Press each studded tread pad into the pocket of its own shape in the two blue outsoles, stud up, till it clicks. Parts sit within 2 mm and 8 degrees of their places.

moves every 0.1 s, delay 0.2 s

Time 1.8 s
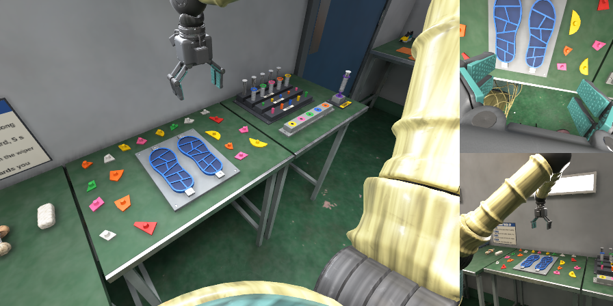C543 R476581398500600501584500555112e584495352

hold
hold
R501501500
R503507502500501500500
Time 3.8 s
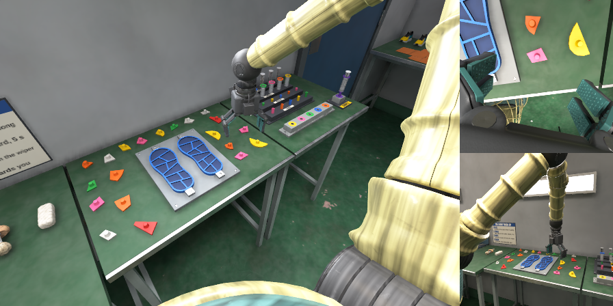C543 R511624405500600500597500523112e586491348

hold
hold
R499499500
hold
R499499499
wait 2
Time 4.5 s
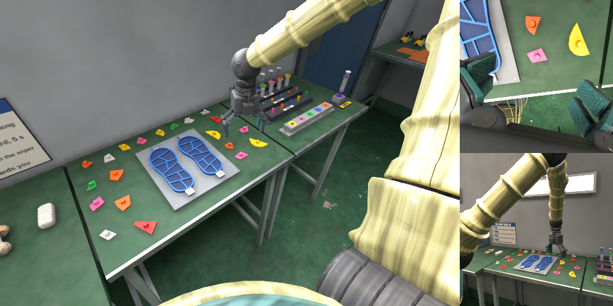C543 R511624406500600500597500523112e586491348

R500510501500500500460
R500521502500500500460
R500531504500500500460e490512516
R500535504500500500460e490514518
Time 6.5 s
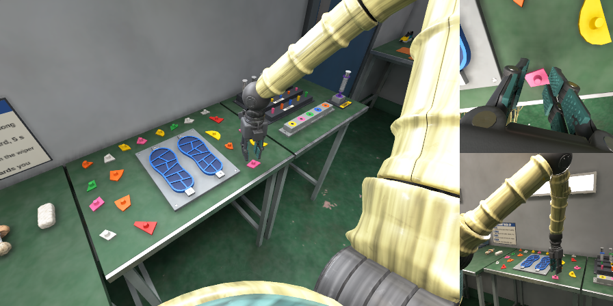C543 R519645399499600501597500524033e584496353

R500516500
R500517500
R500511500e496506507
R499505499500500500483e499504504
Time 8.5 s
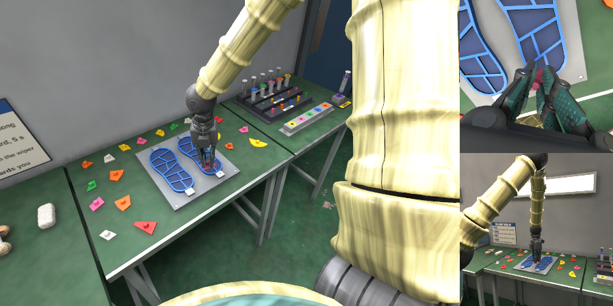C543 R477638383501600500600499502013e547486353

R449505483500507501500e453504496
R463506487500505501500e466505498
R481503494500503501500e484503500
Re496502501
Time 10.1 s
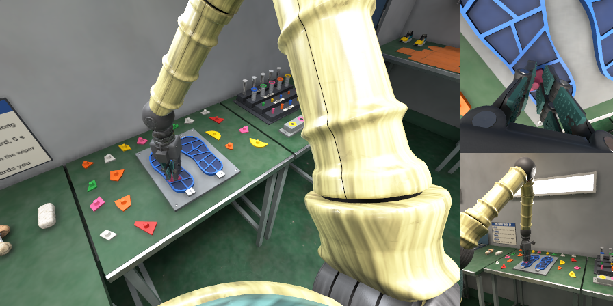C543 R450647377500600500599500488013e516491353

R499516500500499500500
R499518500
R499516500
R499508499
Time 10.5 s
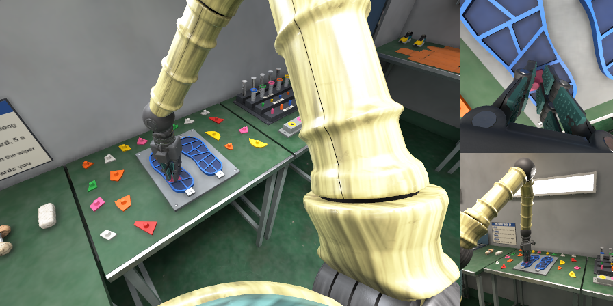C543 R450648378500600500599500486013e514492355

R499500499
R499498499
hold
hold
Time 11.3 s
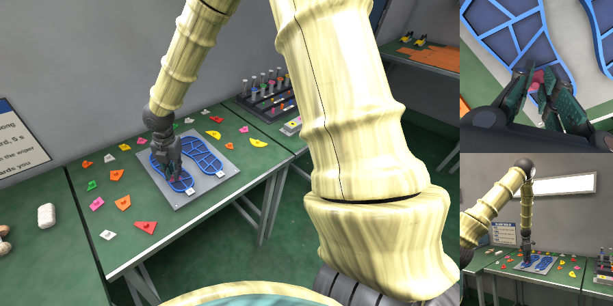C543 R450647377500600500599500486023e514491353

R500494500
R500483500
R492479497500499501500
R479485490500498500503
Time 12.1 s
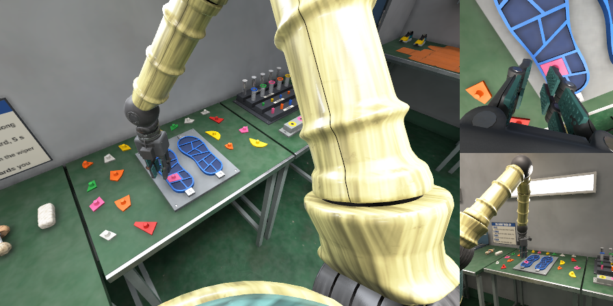C543 R440639372500600500599500489026e513488350

R447500475500497500505e462509491
R447502475500497500500e462511491
R447503476500497501500
R448506476500497501500
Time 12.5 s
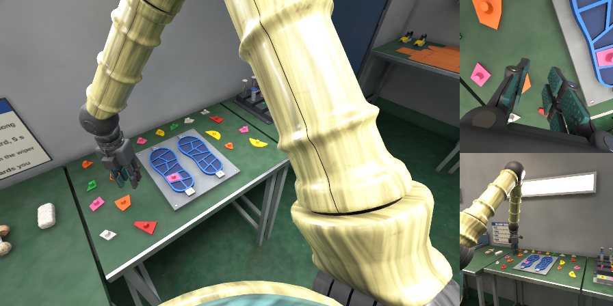C543 R417639362501600500600499493031e496491345

R453507478500497501503
R463507482e474514494
R478504490500499501500e486511499
R491502496499499501500e495505500
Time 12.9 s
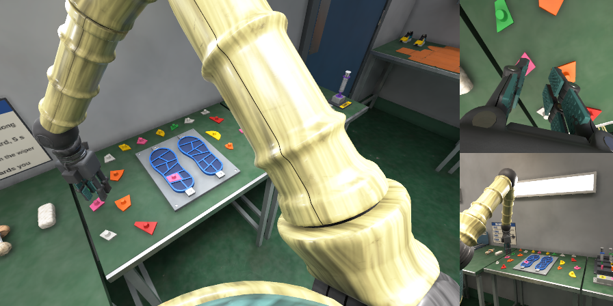C543 R396641352501600500600499498034e480496340

Re499501500
R501500500
hold
hold
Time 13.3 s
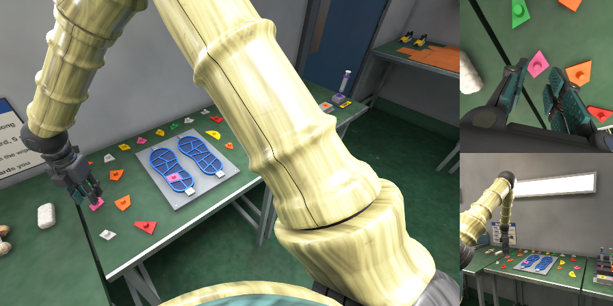C543 R392642350500600500600500499034e475499340

hold
R501500500
hold
hold
hold
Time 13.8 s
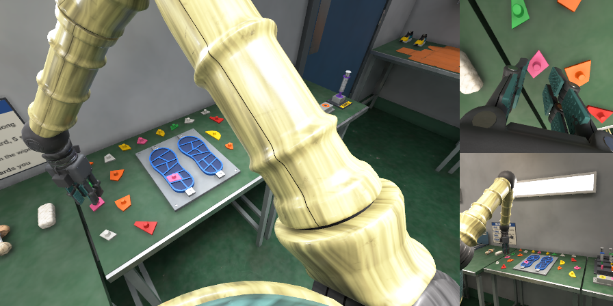C543 R392642350500600500600500499034e476499340

R499510503500500500484
R499521506
R499524505e490515506
R499519502e493511504
R500511500501500500500e495507502
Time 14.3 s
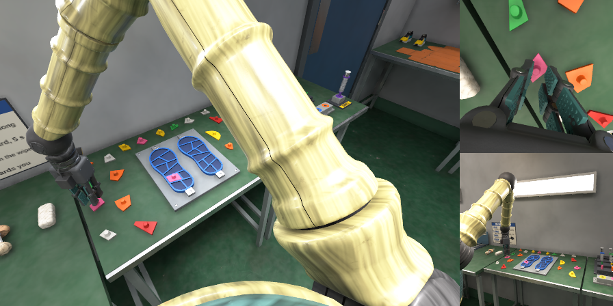C543 R392646352500600500600500499017e474502341

R501505500501500500482e497503501
hold
hold
hold
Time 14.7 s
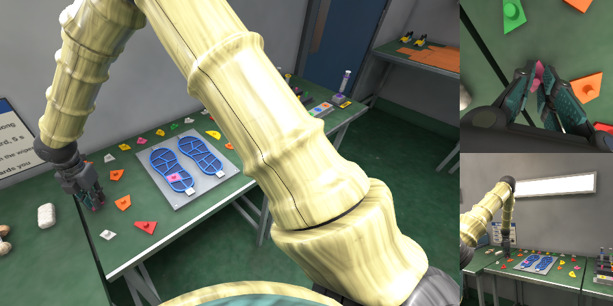C543 R392652352500600500600500499009e472505342

R500499500
R502485501
R505469503500498500500
R516467508500487500500
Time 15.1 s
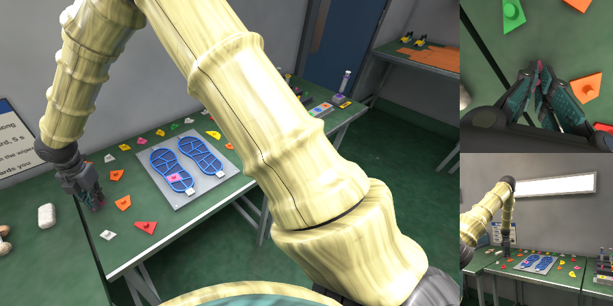C543 R392652352500600500600500499007e472505342

R529477514500474500500e542491523
R540487522499463500500e554500535
R547493526499455500500e560506539
R550496526500452500500e562510538
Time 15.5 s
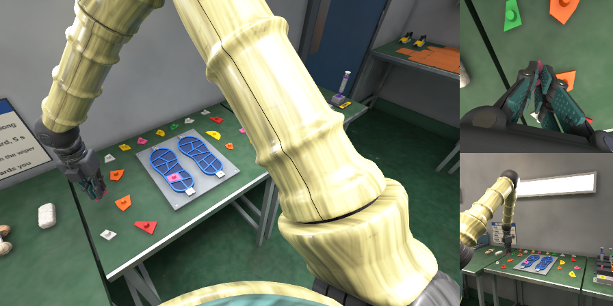C543 R398640356500600501598500518007e484499346

R550496526500451500500e564513535
R549497526500452499500e563516531
R550499526500452499500e565518528
R550500526500451500500
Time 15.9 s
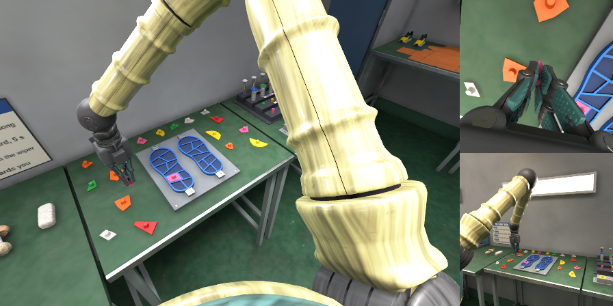C543 R419638367499600500564501577007e511502362

R550500526500452500500
R549500526500453500500e561521514
R547501524500453500500e560523511
R546502524500454500500e556523508
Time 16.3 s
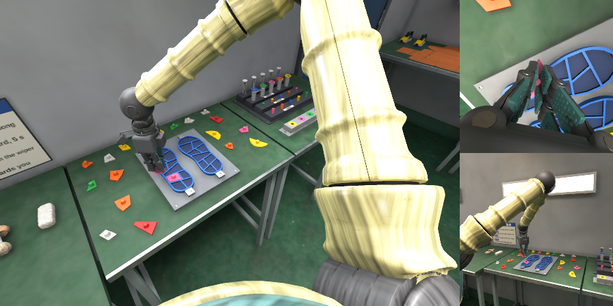C543 R441638378499600500498500600007e538510372

R546502524500455500500e554522504
R545502523501456500500e552522501
R544503523501456500500e550522498
R540504521500460500500e543520497
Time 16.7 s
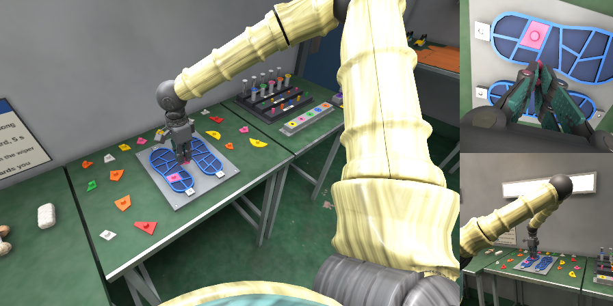C543 R461638389499600499435500576007e564520376

R533504517500468499500e533517497
R521503511501479499500
R508501504500490499500
R500500500500497500500
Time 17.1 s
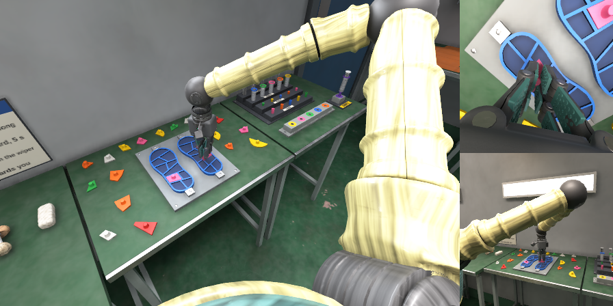C543 R478640397499600500404500529007e583529374

hold
hold
R500499500
hold
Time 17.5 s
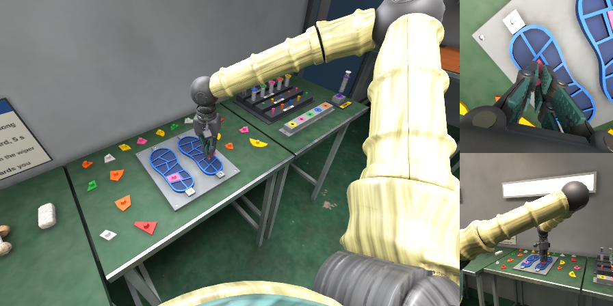C543 R480641399500600500402500520007e586530374

hold
R499499499
hold
R499499500
hold
R499501500
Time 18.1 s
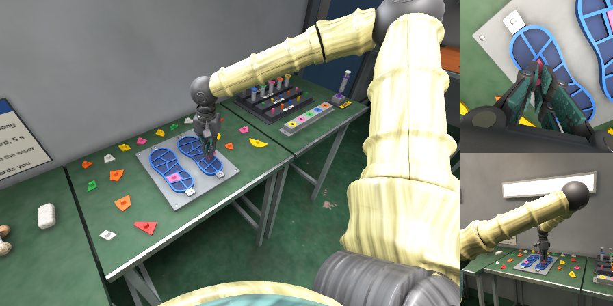C543 R480641399500600500402500520007e585530374

R499509500
R499517500
R499516500500499500500
R500510500500498500500
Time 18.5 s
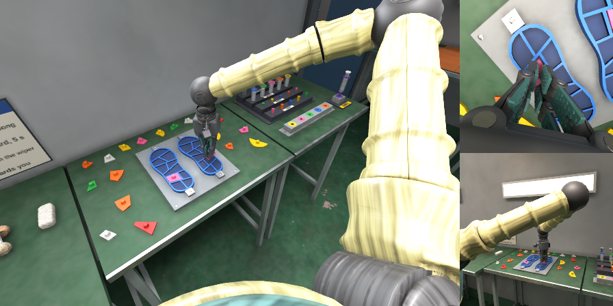C543 R480642399500600500402500520007e585531375

R500506499501501500500
R500507499501504500500
R500512500e497507503
R500516500499499500500
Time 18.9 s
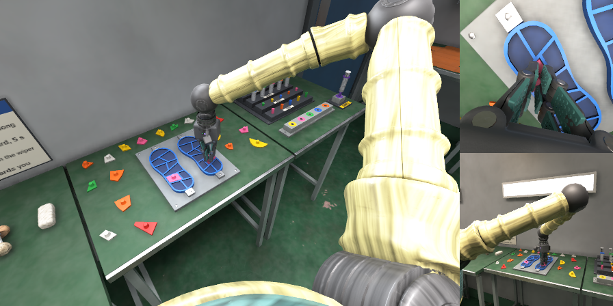C543 R480647399500600500402500520007e583532376

R500517500
R500515500
R500507500
R500499500
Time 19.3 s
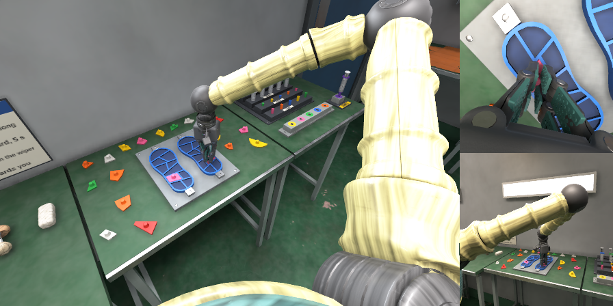C543 R479648400500600500402499521007e582533377

R500497500
R500497500
hold
hold
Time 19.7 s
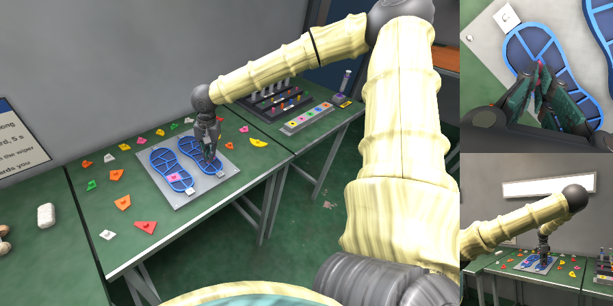C543 R480647399500600500402500521007e583532376

R500497500500500500510
R500497500500500500509
hold
hold
R499494500
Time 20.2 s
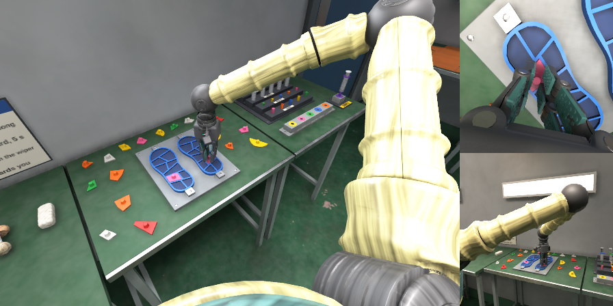C543 R480647399500600500402500521017e583532376

R499483499
R507479503500499500504e513496494
R522485511e525504492
R537492521500500500505e536510489
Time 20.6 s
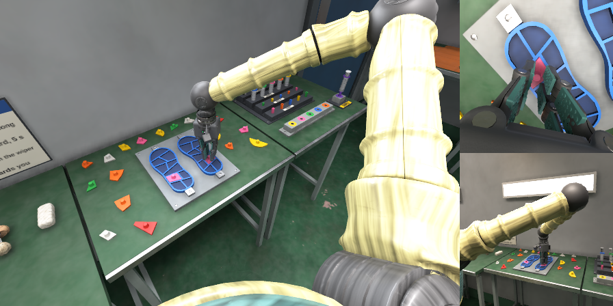C543 R480643399500600500402500521016e584530375

R548495528e541515486
R553497530500499500503e543517484
R554499530e543520483
R553501530501500499504e538521484
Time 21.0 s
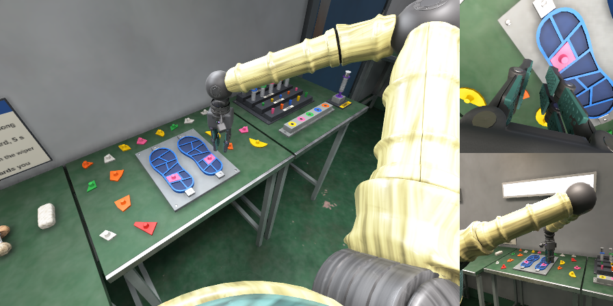C543 R494639407499600500402499520024e598534370

R555505531501500499500e535522484
R549507528e529519486
R537508521e519515491
R522505513500499499500
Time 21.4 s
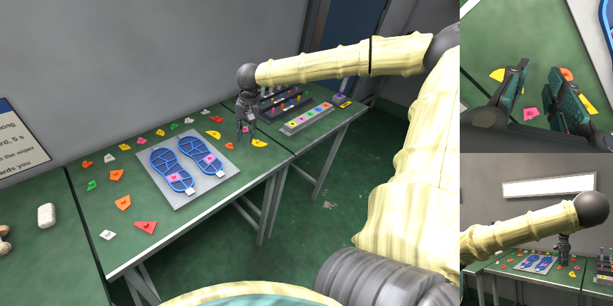C543 R517639420499600500402499519031e616543363

R509502505
R501499501501500499503
hold
hold
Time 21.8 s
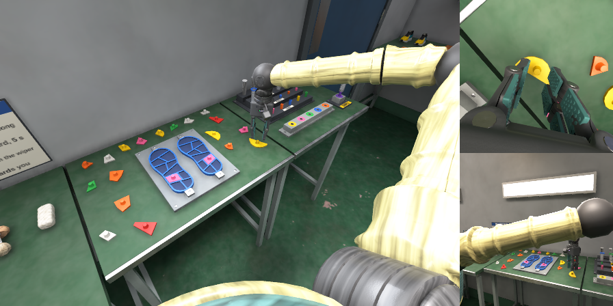C543 R528643426500600499402500518031e621548360

hold
hold
hold
hold
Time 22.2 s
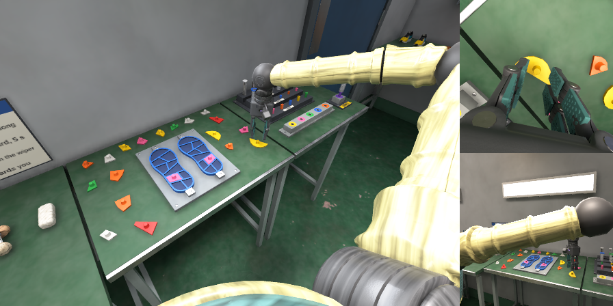C543 R528642427500600500402500519034e622548360

R498499498
hold
hold
hold
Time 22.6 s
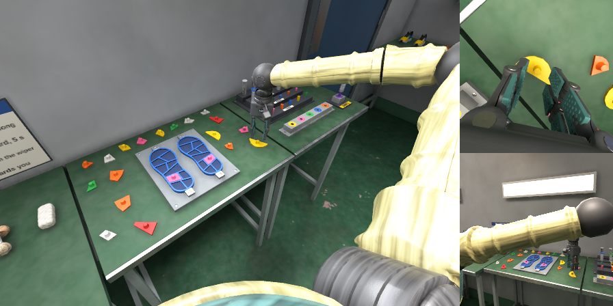C543 R528642427500600500402500519034e621548360

R499512500500500500483
R498523500
R498525500
R499519500
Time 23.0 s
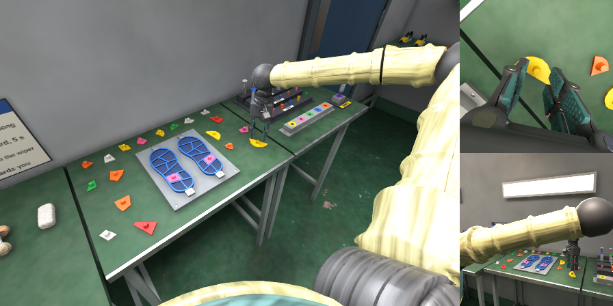C543 R528644427500600500402500519034e621548361

R499510499
R500505499500500500483
hold
hold
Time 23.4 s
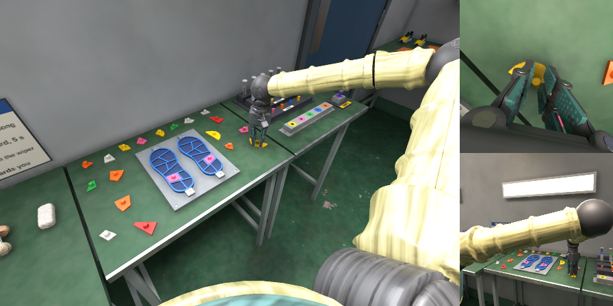C543 R528653427500600500402500519017e618549363

hold
R499500499
R498486499e504500497
R494470499500502500500e503495496
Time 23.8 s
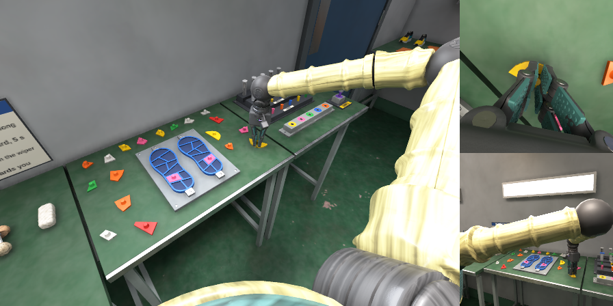C543 R528653427500600500402500519007e618549363

R482465499500513500500e492485501
R468471499500525500500e477477509
R456482500500536499500e464474516
R449491499500542499500e455474519
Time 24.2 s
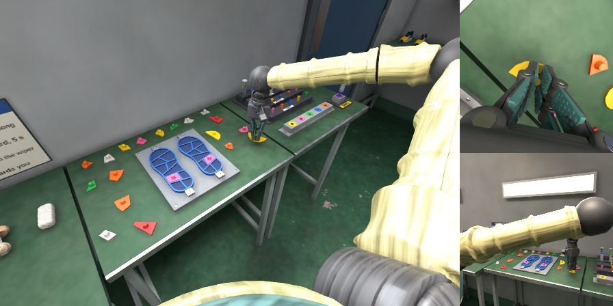C543 R524643427499600500404499527007e617546362

R445495498500546500500e450475519
R445497499500547500500e448477518
R446498500500548500500e446479516
R446500499500548500500e445481513
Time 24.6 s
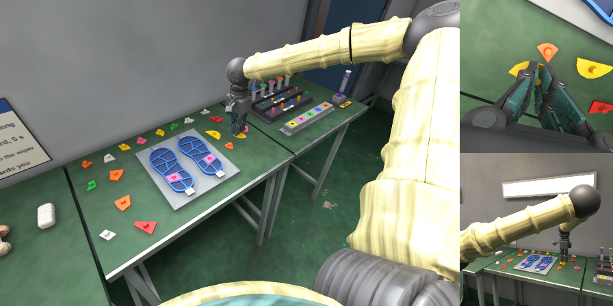C543 R504638427501600500435500576007e599534370

R444501499500548501500e443482511
R444501499501548500500e441483509
R445502499501548500500e440485506
R447505499500546500500e441489504
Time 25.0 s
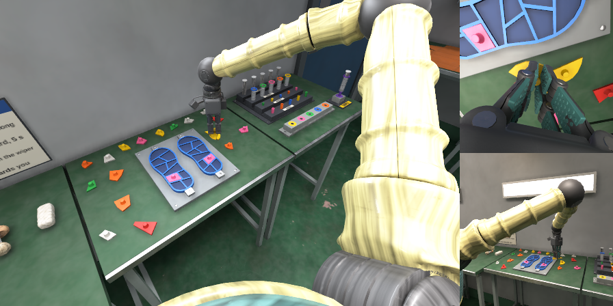C543 R481638426500600499500501600007e575526376

R455505499500539501500e451493502
R467505499500529500500e463496500
R484503500501516500500e481498500
R495500500e495499500
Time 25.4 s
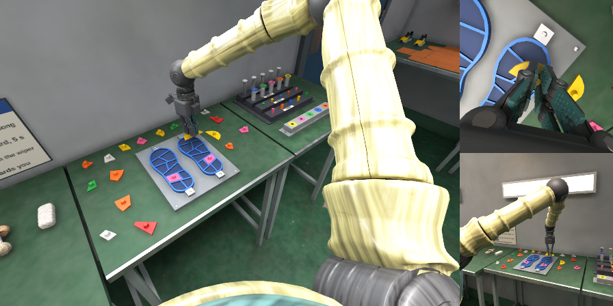C543 R459640426500600499561500579007e550521378

R500499500500501501500e501500500
hold
hold
R500508500
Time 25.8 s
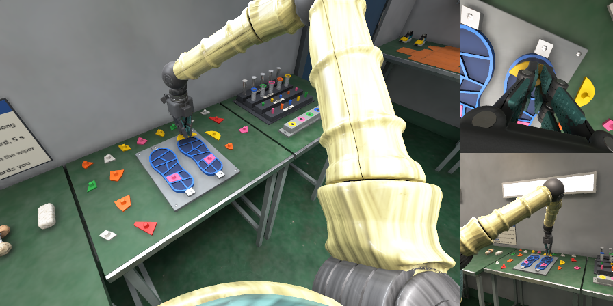C543 R454641426500600500572500569007e544520378

R501517501
R501517501500498500500
R500511500
R500506499501501500500
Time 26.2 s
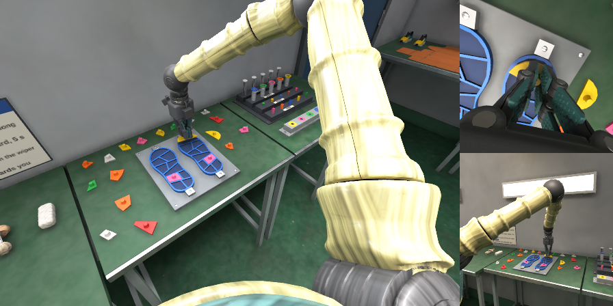C543 R454644427500600500572500569007e544522379

R499506499501504500500
R499514500500502500500e497508504
R499522500499500500500e497514506
R500523500
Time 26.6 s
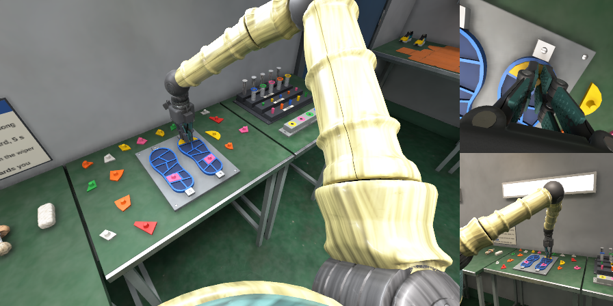C543 R454647427500600501572499569007e542523379

R499521500
R500510500
R500500500
R499497500
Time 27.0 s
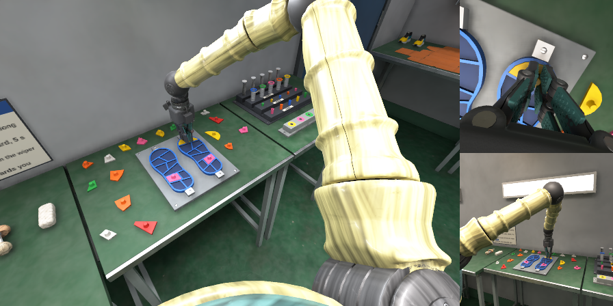C543 R454648428500600501572499569007e542524381

hold
hold
R498497499500499501510
R499497499500499501509
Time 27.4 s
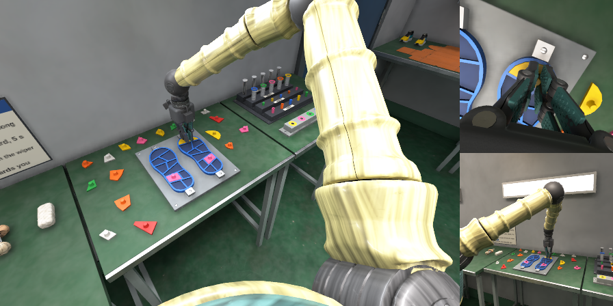C543 R455647427500600500572500569007e542523379

R499497499500500500500
hold
R499494500
R500483500e507495498
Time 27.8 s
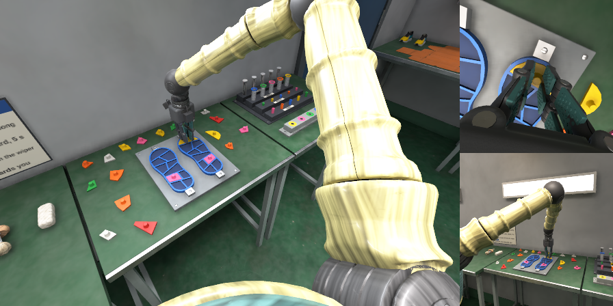C543 R454647426500600500572500569016e543523379

R500479508500500500504
R498485523
R495494539500500500509
R494499550
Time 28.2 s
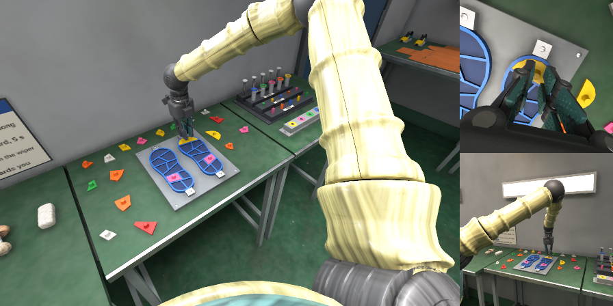C543 R454641428500600500572500569017e544522378

R495500556500499500504e482529512
R495502558
R496506552501500501503
R495507539501500501500
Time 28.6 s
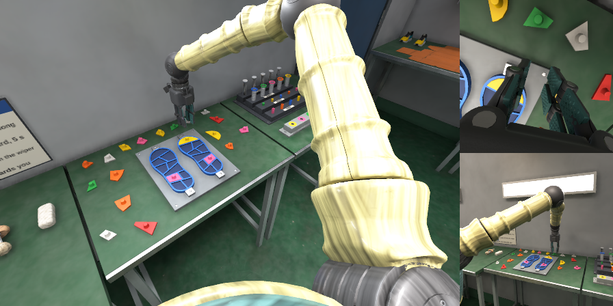C543 R453640448500600499572500569031e538530382

R497505524
R498502509
hold
hold
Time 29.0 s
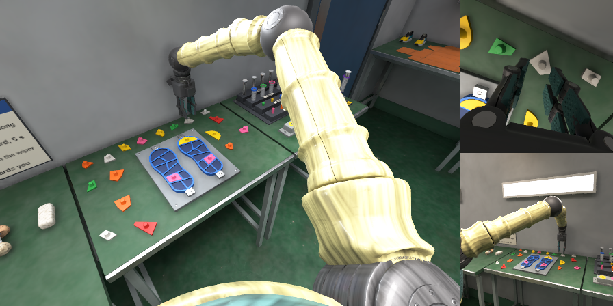C543 R451642465500600499572501570034e529541385

R500500500
R500505502500500500483
R498515505
R498522505
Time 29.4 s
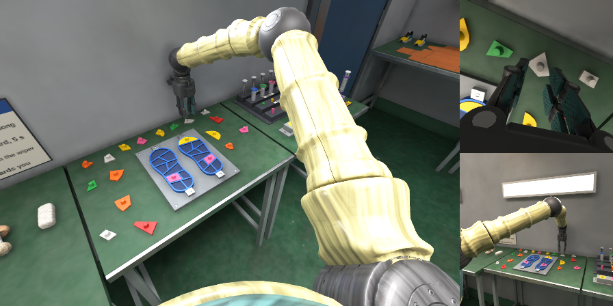C543 R451642466500600500572500570034e529541385

R498522503e496515503
R499515500e499510502
R500507499e500505501
R500502500501500500483e499501501
